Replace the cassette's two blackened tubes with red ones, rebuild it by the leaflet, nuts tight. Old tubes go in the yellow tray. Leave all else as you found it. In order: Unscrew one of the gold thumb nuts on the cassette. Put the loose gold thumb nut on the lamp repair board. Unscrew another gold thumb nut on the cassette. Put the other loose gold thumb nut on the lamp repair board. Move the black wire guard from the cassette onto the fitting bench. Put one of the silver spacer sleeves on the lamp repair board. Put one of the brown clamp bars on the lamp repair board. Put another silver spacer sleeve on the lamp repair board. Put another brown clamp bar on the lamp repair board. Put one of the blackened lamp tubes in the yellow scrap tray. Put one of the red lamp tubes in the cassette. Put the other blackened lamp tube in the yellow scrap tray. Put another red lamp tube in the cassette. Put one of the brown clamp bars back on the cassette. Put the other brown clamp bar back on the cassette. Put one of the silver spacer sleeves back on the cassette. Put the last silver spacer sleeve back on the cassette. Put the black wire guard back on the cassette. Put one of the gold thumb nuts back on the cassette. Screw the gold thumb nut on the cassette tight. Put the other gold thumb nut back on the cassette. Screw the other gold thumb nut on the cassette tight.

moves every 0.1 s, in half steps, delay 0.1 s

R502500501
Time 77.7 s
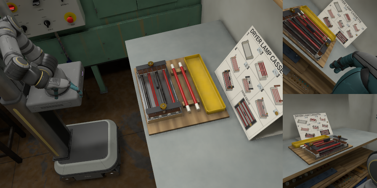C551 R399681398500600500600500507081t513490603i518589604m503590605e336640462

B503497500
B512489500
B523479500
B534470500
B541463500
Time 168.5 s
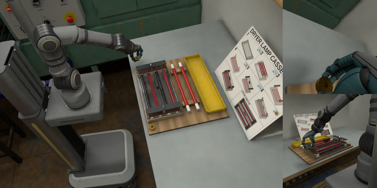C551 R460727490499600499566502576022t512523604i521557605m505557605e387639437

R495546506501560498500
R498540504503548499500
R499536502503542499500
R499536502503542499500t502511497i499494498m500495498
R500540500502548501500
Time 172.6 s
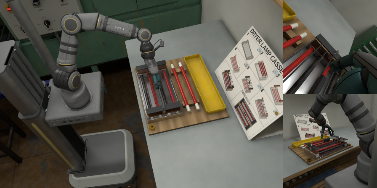C551 R484722444500600500518500402081t512490603i520589604m506590605e402650473

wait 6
Rm500499500
Ri498500500m499485499
Ri495500500m498463489
Ri494500499m499453469
Ri495500500m501467462
Rm501485473
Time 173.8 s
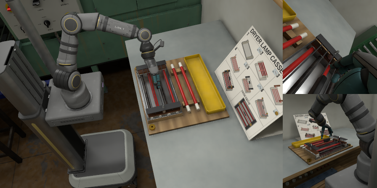C551 R484722444500600500518500402068t512490603i516588604m504552593e402650473

Rm501496489
Rm500499494
hold
Rm500500497
hold
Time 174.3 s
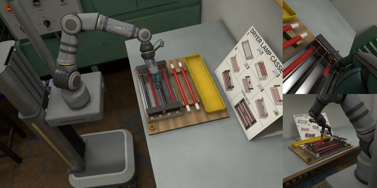C551 R484722444500600500518500402061t513490603i513589604m505537563e402650473

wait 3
Rt500509501i500491501
Rt500508502i500492502
Rt500504501i500496501
Rt500501500i500498500
Rt500505501i500494501m500500499
Rt500502500i500498500m500499500
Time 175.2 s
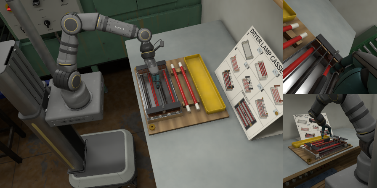C551 R484722444500600500518500402050t513497605i513581606m505537562e402650473

Rt500502500i500498500
Rt500498499i500502499m500500501
Rt500500499i500499500
Ri500502500
R502504501
R503512499500502500500
R503522499
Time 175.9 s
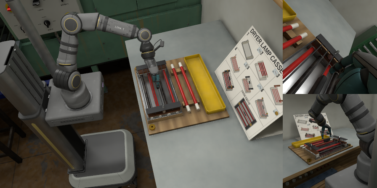C551 R484722445500600500518500402046t513499604i513580606m505537563e402650473

R501530498
R501530498t500506501i500496500
R501522498
R501512498t500505500i500496500
Ri500496500
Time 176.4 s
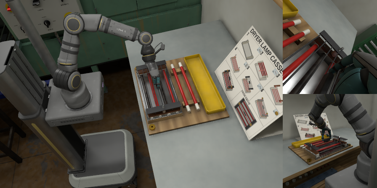C551 R484727445500600500517500401039t513504605i513576606m505537563e404652475

Rt500497500i500496500
Rt500499500i499500500
Rt500505500i500496500m500500499
Rt500510500i500492500m500500497
Rt500511500i500489500
Rm500500497
Rt501511500i501489500m500500497
hold
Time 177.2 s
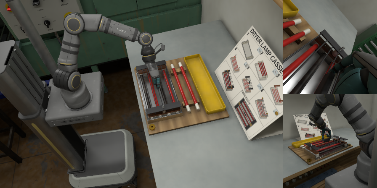C551 R484727445500600500517500401037t513505605i512574605m505537560e404652475

Rm500500497
hold
hold
R501486498m500500498
R501472498
R501456498
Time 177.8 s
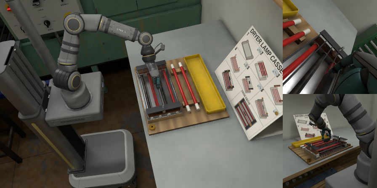C551 R484727445500600500517500401037t513506605i513573606m505537555e404652475

R501448498m500501498e487482481
R501454498
hold
hold
hold
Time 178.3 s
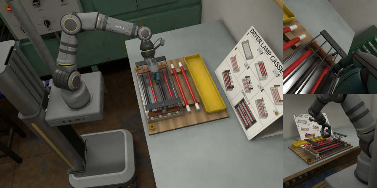C551 R484719444500600500517500401037t513506605i513573606m505538553e402650472

hold
hold
R493482492
R482466483
R458454462
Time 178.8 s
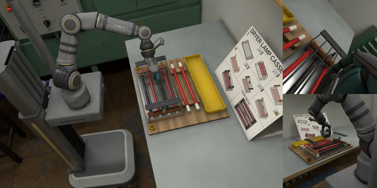C551 R484717444500600500517500401038t513505605i513573606m505538553e401649471

R438452444
R432464437e437454408
R438476440e447460391
R444486445e463468343
R450492447501500503500e479486306
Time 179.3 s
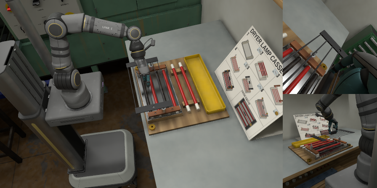C551 R473711434501600500517500401038t513505605i513573606m505538553e392642459

R451490430e475506291
R448486405500500500500e460528309
R456486378
R474486359
R503492353
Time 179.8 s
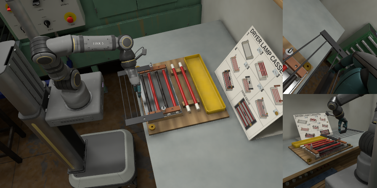C551 R464709418500600501517501401038t513505605i513573606m505538553e385642423

R531502355
R557508361e537512478
R575510365e560524462
R586510370e573540444
R592514371e579554436
